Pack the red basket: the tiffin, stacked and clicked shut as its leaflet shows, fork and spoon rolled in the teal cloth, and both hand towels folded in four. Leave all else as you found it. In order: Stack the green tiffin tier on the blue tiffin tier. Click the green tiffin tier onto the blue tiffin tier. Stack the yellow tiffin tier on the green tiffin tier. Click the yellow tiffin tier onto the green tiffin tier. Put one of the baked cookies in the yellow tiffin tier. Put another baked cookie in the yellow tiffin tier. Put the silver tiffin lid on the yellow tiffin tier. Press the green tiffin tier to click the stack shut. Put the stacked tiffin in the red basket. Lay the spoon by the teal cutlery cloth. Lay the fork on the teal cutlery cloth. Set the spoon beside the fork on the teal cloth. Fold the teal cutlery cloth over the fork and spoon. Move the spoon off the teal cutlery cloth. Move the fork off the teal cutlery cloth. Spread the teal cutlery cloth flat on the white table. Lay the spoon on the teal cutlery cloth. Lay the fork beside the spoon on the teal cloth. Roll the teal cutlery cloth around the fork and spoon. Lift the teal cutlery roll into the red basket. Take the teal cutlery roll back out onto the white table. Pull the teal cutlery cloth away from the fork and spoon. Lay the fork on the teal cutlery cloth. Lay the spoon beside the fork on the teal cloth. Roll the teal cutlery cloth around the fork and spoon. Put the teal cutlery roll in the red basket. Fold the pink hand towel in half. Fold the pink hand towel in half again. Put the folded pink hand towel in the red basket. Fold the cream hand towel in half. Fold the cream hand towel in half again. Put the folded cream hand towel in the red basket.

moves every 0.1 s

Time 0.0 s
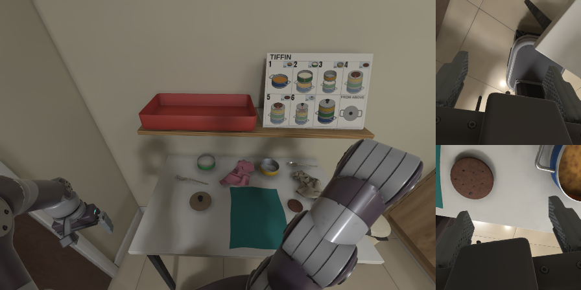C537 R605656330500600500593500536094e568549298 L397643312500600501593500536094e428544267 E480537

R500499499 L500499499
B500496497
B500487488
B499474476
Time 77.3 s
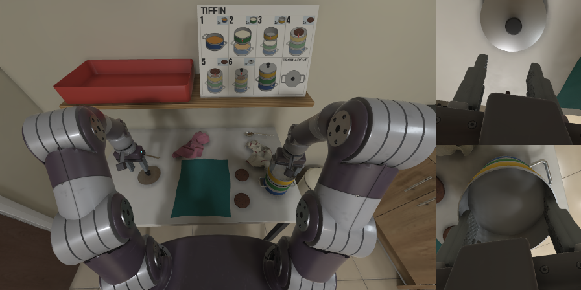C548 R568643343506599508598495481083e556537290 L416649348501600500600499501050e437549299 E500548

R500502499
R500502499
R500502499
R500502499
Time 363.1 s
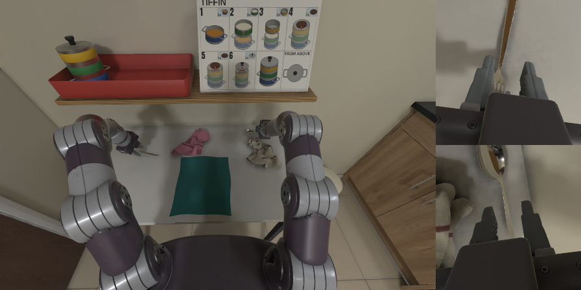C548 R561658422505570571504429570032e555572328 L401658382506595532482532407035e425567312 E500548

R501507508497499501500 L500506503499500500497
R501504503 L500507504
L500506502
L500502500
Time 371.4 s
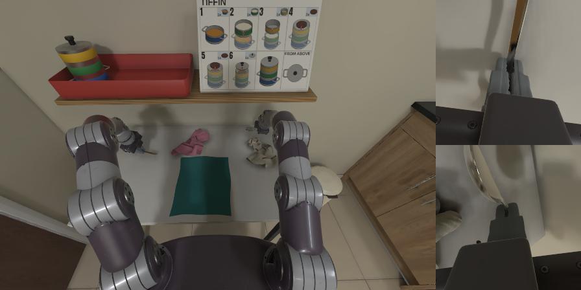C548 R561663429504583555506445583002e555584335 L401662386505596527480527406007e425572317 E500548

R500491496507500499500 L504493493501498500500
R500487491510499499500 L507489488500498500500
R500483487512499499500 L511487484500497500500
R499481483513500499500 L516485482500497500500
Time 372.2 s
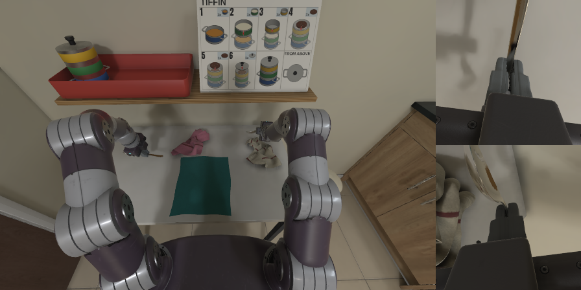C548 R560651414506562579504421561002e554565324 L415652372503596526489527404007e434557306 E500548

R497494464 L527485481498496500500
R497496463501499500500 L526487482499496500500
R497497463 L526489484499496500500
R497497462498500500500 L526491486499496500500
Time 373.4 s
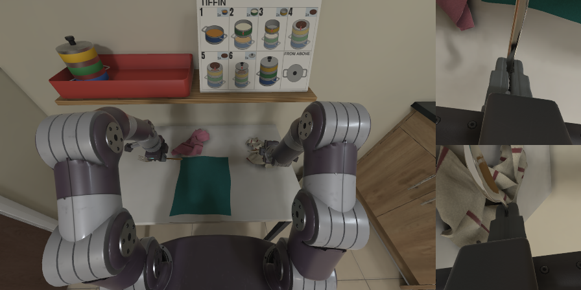C548 R558649379505567574505426567002e553548305 L440645360499597525501525403007e449546293 E500548

hold
hold
hold
R499499499
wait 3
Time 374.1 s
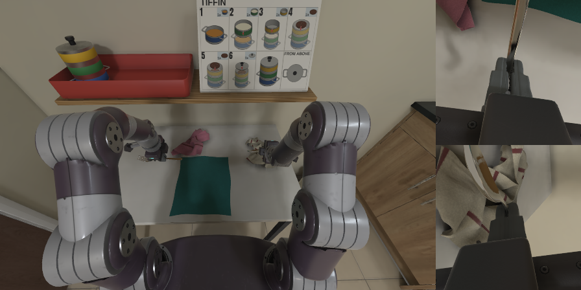C548 R558649379505567574505426567002e553548305 L440645360500597525501525403007e449546293 E500548

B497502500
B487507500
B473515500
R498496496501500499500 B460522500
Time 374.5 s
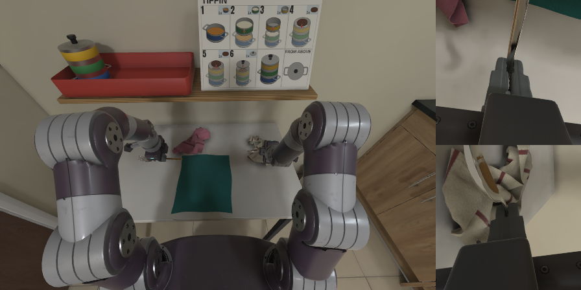C548 R557650378505567574505426567002e552548303 L439645359499597524501524403007e448546291 E500548

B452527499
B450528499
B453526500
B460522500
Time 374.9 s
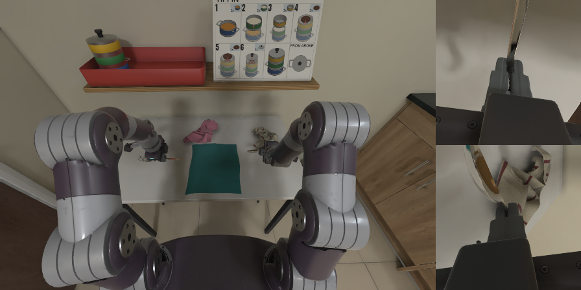C548 R558648380505566575504425566002e552548304 L440645361500597525501525403007e448546292 E500548

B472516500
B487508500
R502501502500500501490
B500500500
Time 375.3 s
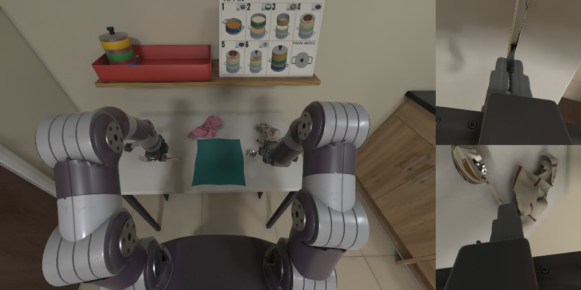C548 R558648380505566575504425566000e554548307 L440645361500597525501525403007e450546295 E500548

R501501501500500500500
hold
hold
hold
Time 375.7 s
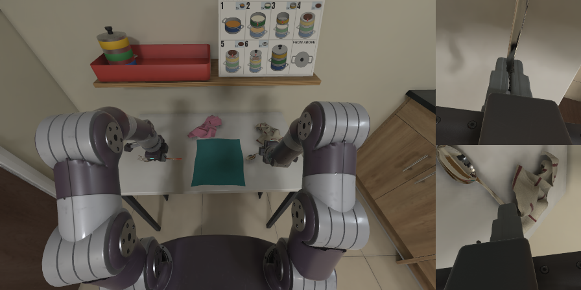C548 R558648380505566575504425566000e553548306 L440645361500597525501525403007e449546294 E500548

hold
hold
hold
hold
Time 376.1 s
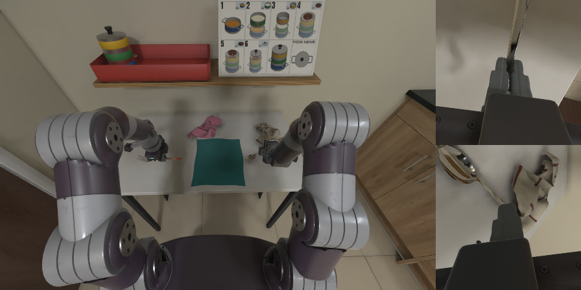C548 R558649379505566575504425566000e553548305 L440645360500597525501525403007e449546293 E500548

hold
hold
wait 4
R500499499500500500510
R499501501497499499507
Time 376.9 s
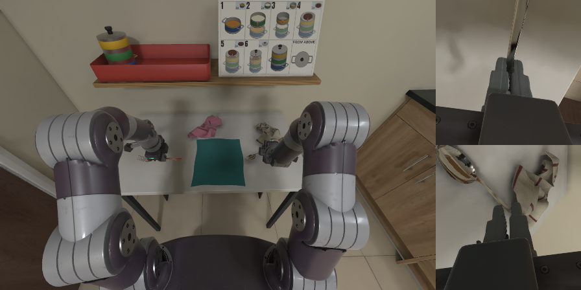C548 R558649379505567574504425567007e553548306 L440645360500597525501525403007e449546294 E500548

R498502503493498499503
R497504504489496498500
R496505505486495498511
R497506505484495498500
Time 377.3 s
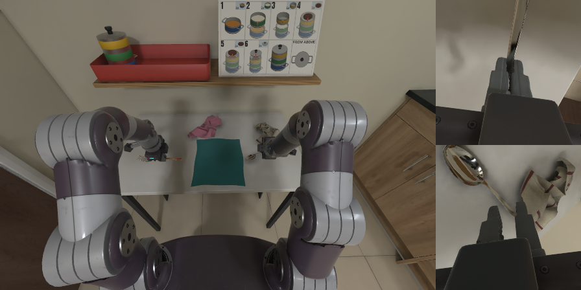C548 R556651382503578562498438578020e552548307 L440645361500597525501525403007e449546294 E500548

R498505504484495497500
R498505504484493497500
R498505504485492497504
R498505503485492498500
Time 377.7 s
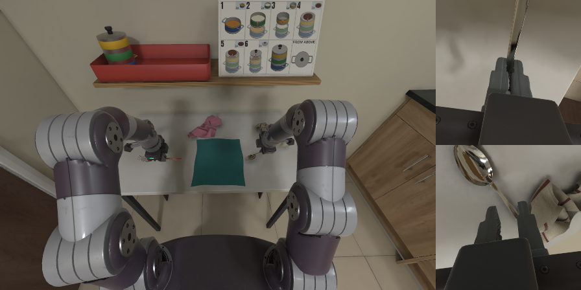C548 R555653384502589546488455588024e552551310 L440645360500597525501525403007e449546293 E500548

R499505502485492498500
R499505502485491498500
R500506502486491497500
R500507502486491498500
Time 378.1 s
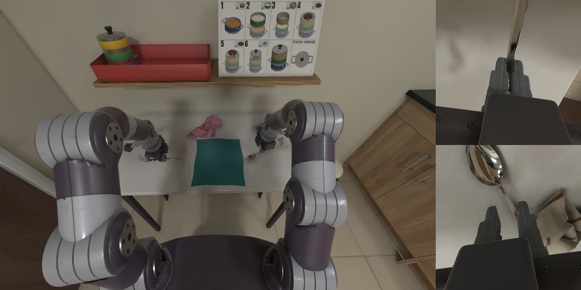C548 R555656385501597523474478594024e552556317 L440645360500597525501525403007e449546293 E500548

R500508502487490499503
R500511502487489499500
R500512502488489499500
R499511501490491499500
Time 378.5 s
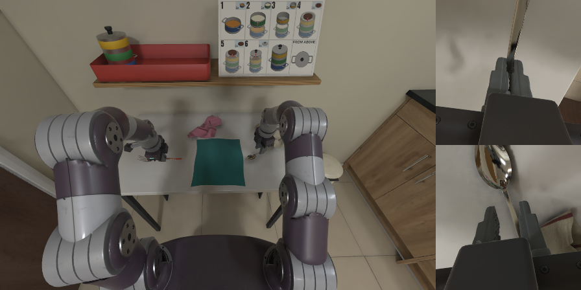C548 R554661386500600505459496591027e553564324 L440645360500597525501525403007e449546293 E500548

R500507501493493500500
R500504500
hold
R500499499500500500500
hold
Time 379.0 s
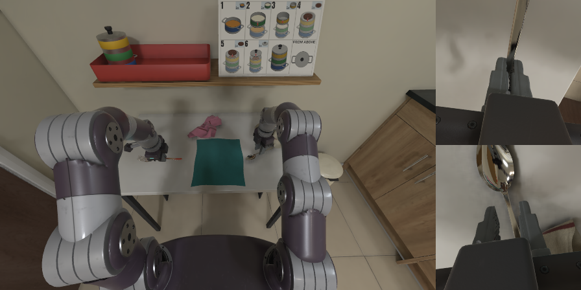C548 R554662386500600500455500589027e553569327 L440645360500597525501525403007e449546293 E500548

hold
R500505499500499500497
R499510499501498500495
R499513499501497500500
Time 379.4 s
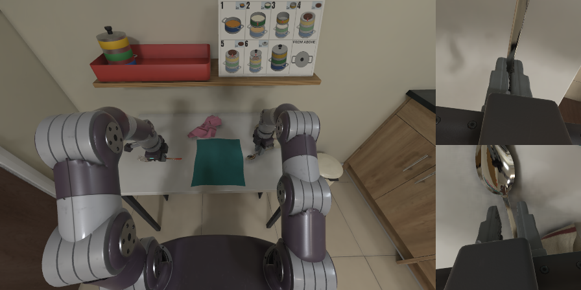C548 R554665386500600500453500589022e552570328 L440645360500597525501525403007e449546293 E500548

R499512499500497500500
R499507499
hold
R500499499
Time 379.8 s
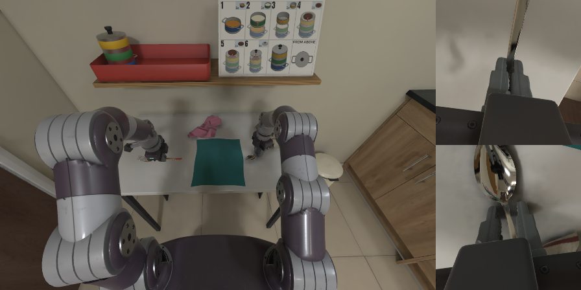C548 R554668386500600500451500587022e552572329 L440645360500597525501525403007e449546293 E500548

hold
hold
R500500499
hold
R500501499
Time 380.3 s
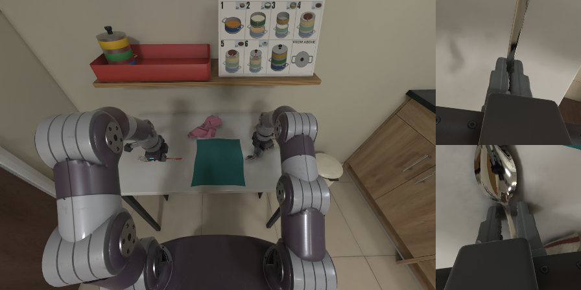C548 R554668386500600500451500587022e552572329 L440645360500597525501525403007e449546293 E500548

R500501500
R500502500
R500501499
R500501499
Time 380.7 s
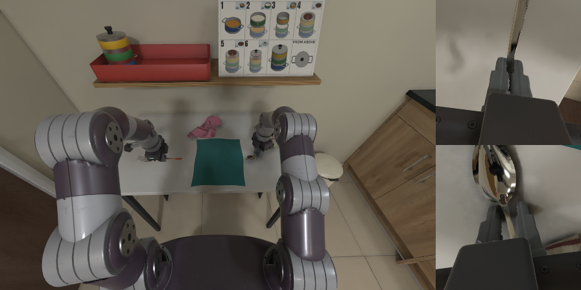C548 R554669386500600500451500587022e552572329 L440645360500597525501525403007e449546293 E500548

R500501499
hold
hold
R500500499500500500478
hold
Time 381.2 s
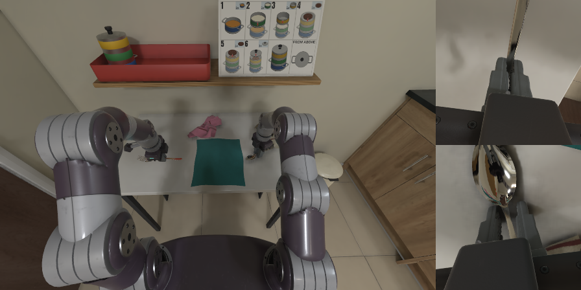C548 R554670387500600500451500587017e552573330 L440645360500597525501525403007e449546293 E500548

R500499499
hold
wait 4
R500495499
R499490499
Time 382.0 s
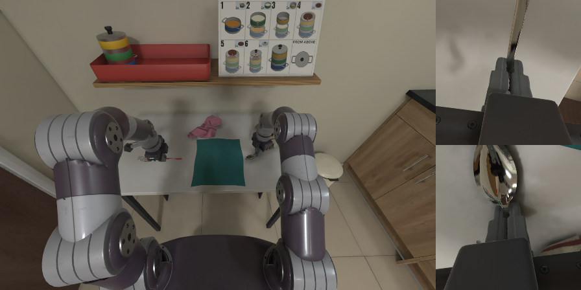C548 R554669386500600500451500587005e552572329 L440645360500597525501525403007e449546293 E500548

R497485498
R494483496
R490485495500502499500
R486488493500505499500
